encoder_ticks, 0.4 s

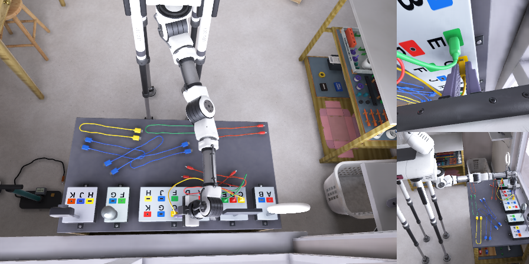R joints -19 73 55 28 -82 -91 90, 932 -12 851, -4 -50 -87, 100 -6 -1, 11. Torso joints 669. Base. Camera 1049 -52 1980, -38 13 -92, 8 99 10
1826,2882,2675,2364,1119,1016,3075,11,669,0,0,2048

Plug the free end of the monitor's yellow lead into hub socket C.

1857,2883,2673,2293,1124,1035,3116,0,669,0,0,2048
